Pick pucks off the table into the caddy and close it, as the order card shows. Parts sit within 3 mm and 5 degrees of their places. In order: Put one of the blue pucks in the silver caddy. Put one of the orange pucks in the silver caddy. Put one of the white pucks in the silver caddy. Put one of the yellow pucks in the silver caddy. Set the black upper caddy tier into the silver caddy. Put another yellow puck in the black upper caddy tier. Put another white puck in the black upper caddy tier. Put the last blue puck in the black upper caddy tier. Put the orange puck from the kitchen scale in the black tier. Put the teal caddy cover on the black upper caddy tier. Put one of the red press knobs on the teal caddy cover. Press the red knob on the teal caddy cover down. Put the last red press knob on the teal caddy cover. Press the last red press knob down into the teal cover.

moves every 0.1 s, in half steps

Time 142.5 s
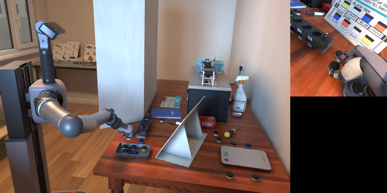C519 R479661553505591542599499489012t513522604i513557605m506537557r492534551e429607466

R538402579
R552424606m500500498r500500498e579464590
R562452625e588478612
R566474634
R567492638t502513497m500501498r500501498
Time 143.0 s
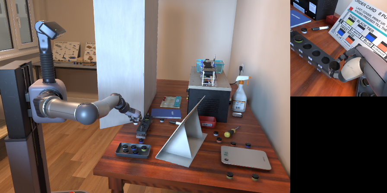C519 R489647571504591541599500490012t513522604i513557605m506537554r492534549e443600483

R567504638502500500500
R566514634
R560524624e539522627
R544538589r500501500
R524548551
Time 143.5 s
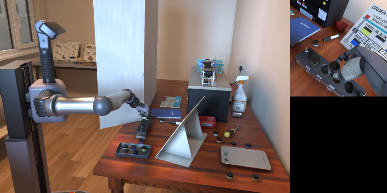C519 R501650596504591542599501490013t513522604i513557605m506538553r492535547e453601507

R509542521
hold
hold
hold
hold
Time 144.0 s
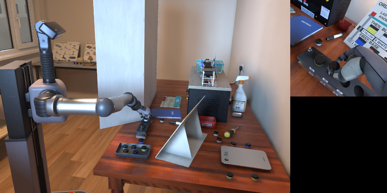C519 R502656598504591542599500490013t513522604i513557605m506538553r492536547e453604511

hold
hold
hold
hold
R496498499
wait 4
R498500501
R498502501
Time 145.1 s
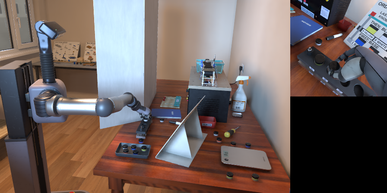C519 R502656598504591542599500490013t513522604i513557605m506538553r492536547e453604510

R498506501
R498510501
R498514500
R498516500
R498516500
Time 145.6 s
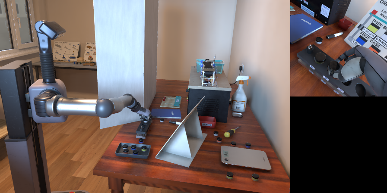C519 R502658598504591542599500490013t513522604i513557605m506538553r492536547e453605510

hold
hold
hold
Rt502511497i501490497
Rt500504499i500496499
